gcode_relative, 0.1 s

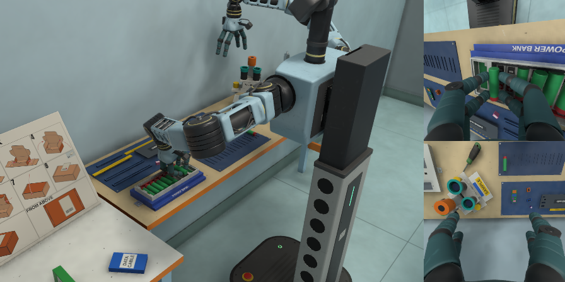R 511 -157 317, 0 0 -100, 0 100 0, 112, tips 19 -66 131, 19 66 131, -19 66 131, -19 -66 131. L 330 333 48, 1 -42 -91, 0 91 -42, 12, tips 18 13 131, 19 -15 131, -19 -14 131, -19 14 130. Base. Camera -564 1216 901, 56 -66 -51, -75 -66 3

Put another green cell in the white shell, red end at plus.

T2 G91 G1 X0.1 Y-0.2 Z-1.8 A0.0 B0.0 C0.0 S0.0
